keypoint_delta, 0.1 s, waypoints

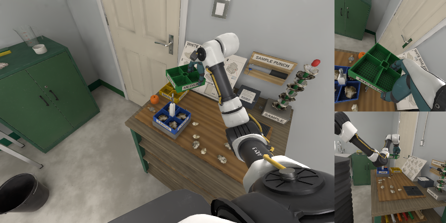R 132 432 584, -3 100 -1, -38 0 92, 67, tips 15 7 124, 23 89 125, 6 89 125, -10 43 56, -22 42 51. Base. Head -24 49. Camera 694, 0 76 65, 100 0 0

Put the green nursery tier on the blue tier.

R474466481509501519486501472t502535495i499482499m500484498r500500500l500500501 B500500500 E502499
